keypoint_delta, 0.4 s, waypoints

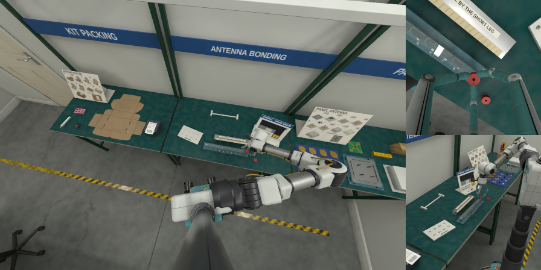R 368 1099 350, 0 100 0, 100 0 -6, 19, tips 0 -15 197, 15 5 198, -15 9 199. Base. Camera 1159, 0 91 41, 100 1 0

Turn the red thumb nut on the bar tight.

R502499499482501519518501482t502528489i450495475m536468477 B500500500
